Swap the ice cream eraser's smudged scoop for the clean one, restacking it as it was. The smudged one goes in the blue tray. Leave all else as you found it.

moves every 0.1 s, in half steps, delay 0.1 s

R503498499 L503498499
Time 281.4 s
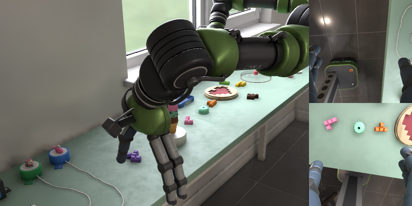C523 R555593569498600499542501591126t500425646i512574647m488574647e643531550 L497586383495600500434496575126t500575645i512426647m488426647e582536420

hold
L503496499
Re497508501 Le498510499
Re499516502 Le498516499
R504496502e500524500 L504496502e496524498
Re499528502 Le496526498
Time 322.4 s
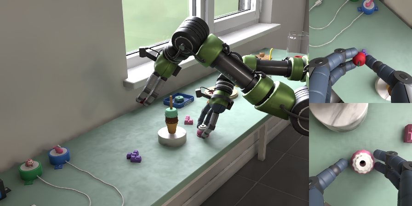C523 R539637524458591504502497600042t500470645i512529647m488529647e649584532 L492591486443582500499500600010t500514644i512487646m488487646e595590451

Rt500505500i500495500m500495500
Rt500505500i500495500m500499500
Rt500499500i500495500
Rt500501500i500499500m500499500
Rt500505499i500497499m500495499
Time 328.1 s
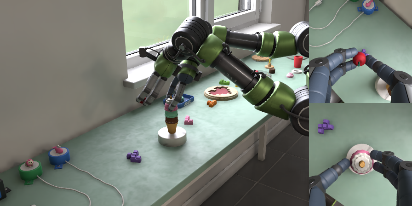C523 R512609518458591503502497600036t500473645i512525646m488528647e623565531 L492591486443582500499500600010t500514644i512487646m488487646e595590451

Ri500504500m500504500
Rt500497500i500504500m500501500
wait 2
R504498500t500496500i500505500m500503500 L504498502
R512496499499500502500t500495500i500505500m500504500 L507498508499498497500
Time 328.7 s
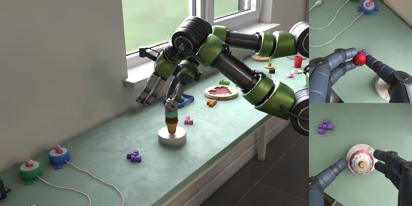C523 R512609518458591503502497600044t500469645i512530646m488531647e623565531 L492591486443582500499500600010t500514644i512487646m488487646e595590451

R525494500498500504500 L512498515502496492500
R549492501499500506500 L524498533502492483500
R572490504499500511500 L533500549504486475500
R595486518499500515500 L544500563503482468500
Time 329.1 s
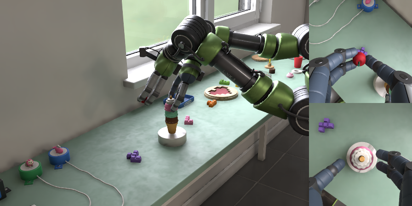C523 R515609518456590503502498600052t500465645i512534646m488534647e626568531 L493591488446584499497499600010t500514644i512487646m488487646e594590452

R607482533500500518500 L550502573504480462500
R606480556499500520500 L552500577505480460500
R600478572498500521500 L553502580506478458500
R587480575499500520500 L553502580504478457500
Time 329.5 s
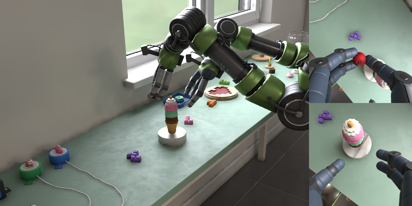C523 R530606522448586502502499600053t500464645i512534646m488535647e643580532 L500592499463593496487499599010t500514644i512487646m488487646e590588457

R576480571498500517500 L553502580504478457500
R557486555498500512500 L551502576505480460500
R540490539500500509500 L545502569505482464500
R525494522 L538500553504486471500
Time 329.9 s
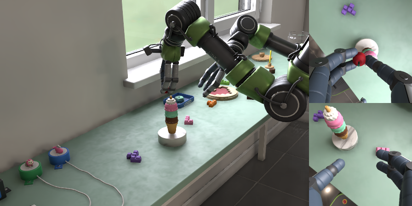C523 R542603533440580501502500600053t500464645i512534646m488535647e657587535 L509593512486599496475501597010t500514644i512487646m488487646e584585463

L528500537502490479500
L516500522
hold
L505498503501498498500
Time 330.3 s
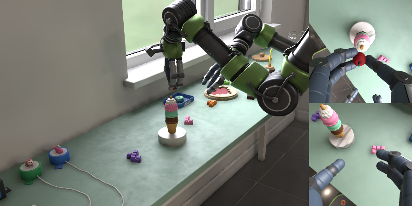C523 R545602536438579501502500600053t500464645i512534646m488535647e659588536 L514593519500600497469503595010t500514644i512487646m488487646e582584467

hold
L503498499t500477489m500520490
hold
hold
hold
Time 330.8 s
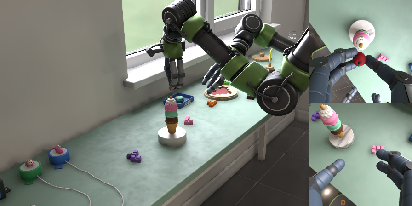C523 R545602536438579501502500600053t500464645i512534646m488535647e659588536 L514593519501600497468503595010t500514644i512487646m488487646e582584467

L498506499
L494514499
L490524497
L488528496
L492528498
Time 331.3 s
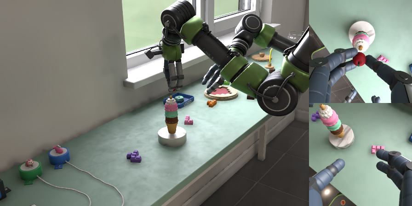C523 R545602536438579501502500600053t500464645i512534646m488535647e659588536 L513595519501600497468503595010t500514644i512487646m488487646e582584467

L496522498
L500516500
L503512499
hold
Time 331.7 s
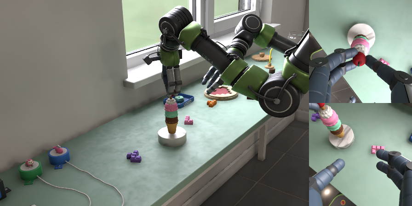C523 R545602536438579501502500600053t500464645i512534646m488535647e659588536 L512599519501600497468503595010t500514644i512487646m488487646e583584466

hold
L502500501
hold
hold
hold
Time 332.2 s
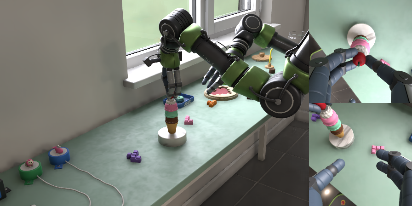C523 R545602536438579501502500600053t500464645i512534646m488535647e659588536 L512601519501600497468503595010t500514644i512487646m488487646e583584466

L503504499
L503512499
L503518499
L504520500
L504520500
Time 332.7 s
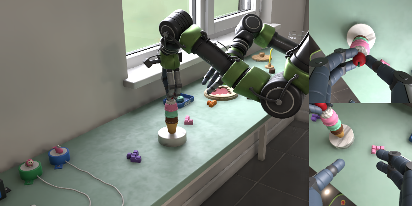C523 R545602536438579501502500600053t500464645i512534646m488535647e659588536 L512602519501600497468503595010t500514644i512487646m488487645e584585465

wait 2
Lt500475487i500519492m500519492
hold
L503516499
hold
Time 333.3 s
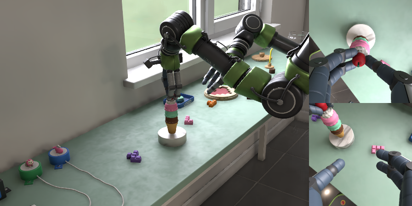C523 R545602536438579501502500600053t500464645i512534646m488535647e659588536 L512602519500600497468503595010t500513644i512486646m488487645e584585465

L503510499
L503504499
L503498499
L503492499
hold
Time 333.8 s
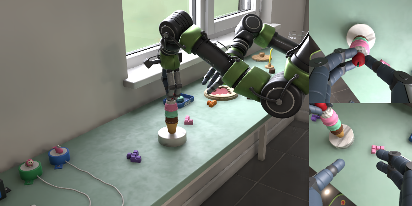C523 R545603536438579501502500600053t500464645i512534646m488535647e659588536 L512602519501600497468503595010t500513644i512486646m488487646e583585466

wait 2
Lt500482492i500516494m500516494
Lt500494497i500506498m500505498
Lt500501500i500499500m500499500
Lt500502500i500498500m500498500
L504496500t500502500i500497500m500497500
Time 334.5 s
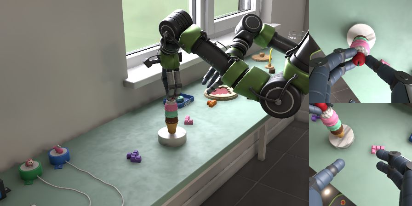C523 R545602536438579501502500600053t500464645i512534646m488535647e659588536 L512601519501600497468503595014t500516644i512484647m488485646e583585466

Lt500502500i500497500m500497500
hold
L503498499
Lt500502500i500499500m500498500
Lt500503501i500499500m500498500
L503496499t500505501i500496500m500495500
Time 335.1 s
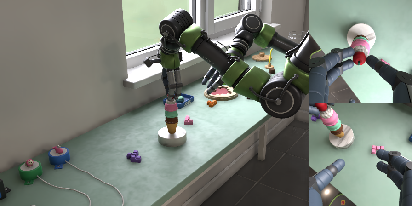C523 R545602536438579501502500600053t500464645i512534646m488535647e659588536 L512601519501600497468503595020t500519644i512481647m488481646e583585466

L503488499t500513501i500488500m500488500
L503474499t500520500i500480500m500480500
L503452499
L503432495499500502500t500511500
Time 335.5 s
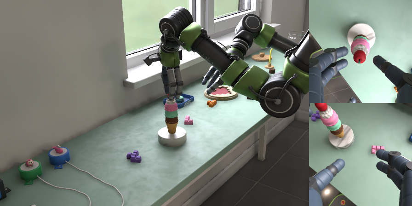C523 R545602536438579501502500600053t500464645i512534646m488535647e659588536 L512599519501600497468503595049t500534646i512468647m488467647e583584466

L507432483500504509500
L509444469498510517500
L513464457498516526500
L514480451497520532500
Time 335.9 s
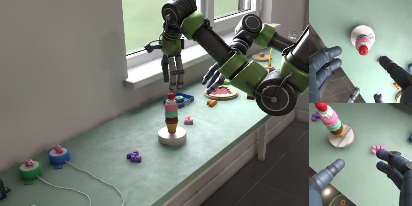C523 R545603536438579501502500600053t500464645i512534646m488535647e659588536 L512589516495600497471502596063t500541646i512461647m488460646e581583467

L514492447495522536500
L516494443496522538500
L515496440496522538500
L516496439496524538500
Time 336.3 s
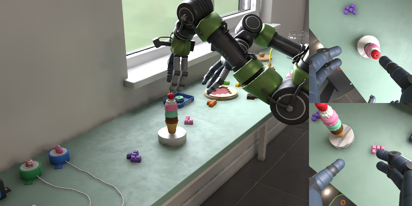C523 R545602536438579501502500600053t500464645i512534646m488535647e659588536 L514588507476597497482499598063t500541646i512461647m488460646e589587461

L516498439496524538500
L516498439496522538500
L516496443497520537500
L515496449497518532500
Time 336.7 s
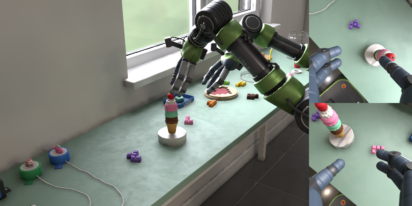C523 R545602536438579501502500600053t500464645i512534646m488535647e659588536 L515587497455590499495498600063t500541646i512461647m488460646e601591454

L512496459498516526500
L508498472497510519500
L504500484499506511500
L504498493
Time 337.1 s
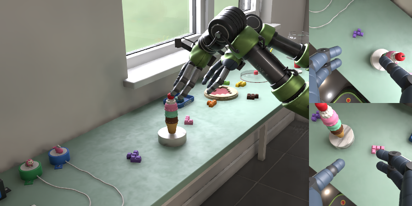C523 R545602536438579501502500600053t500464645i512534646m488535647e659588536 L516587491443582502504500600063t500541646i512461647m488460646e611593448

hold
hold
hold
hold
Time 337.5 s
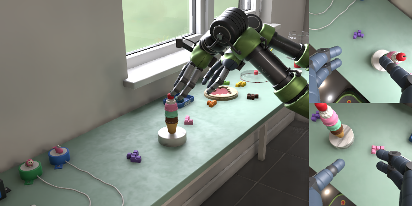C523 R545602536438579501502500600053t500464645i512534646m488535647e659588536 L516587491442582503504500600063t500541646i512461647m488460646e613593448

hold
hold
hold
hold
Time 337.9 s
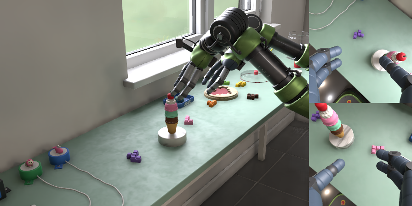C523 R545602536438579501502500600053t500464645i512534646m488535647e659588536 L516587491443582503504500600063t500541646i512461647m488460646e613593448

hold
hold
hold
hold
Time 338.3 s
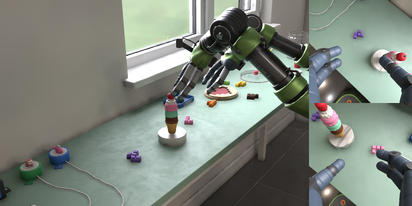C523 R545602536438579501502500600053t500464645i512534646m488535647e659588536 L516587491443582503504500600063t500541646i512461647m488460646e613593448

done
